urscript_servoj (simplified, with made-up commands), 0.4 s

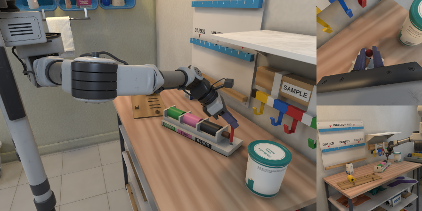R joints 94 99 -102 110 -131 60 80, 705 -417 919, 48 -51 -72, -73 -68 0, 18. Torso joints 639. Base. Camera 75 -785 1307, 57 71 -42, 77 -63 -3
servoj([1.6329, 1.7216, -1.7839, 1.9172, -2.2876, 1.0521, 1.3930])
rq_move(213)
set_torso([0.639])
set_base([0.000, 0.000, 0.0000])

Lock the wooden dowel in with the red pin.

servoj([1.5970, 1.7230, -1.7960, 1.8921, -2.2897, 1.0563, 1.4142])
rq_move(226)
set_torso([0.638])
set_base([0.000, 0.000, -0.0001])
